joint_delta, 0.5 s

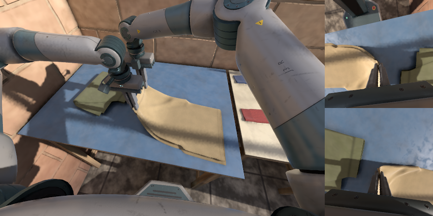R joints 105 -11 -113 66 -65 78 77, 608 150 108, -4 -7 -100, -13 -99 8, 6. L joints 97 45 -97 130 91 -81 78, 468 167 109, 2 -8 -100, 12 99 -8, 6. Torso joints 646. Base. Head 6 53. Camera 130 10 563, 60 6 -80, 10 -100 0

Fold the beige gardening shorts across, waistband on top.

R504504506501504502497498 L509496501498511492501500 B500500500
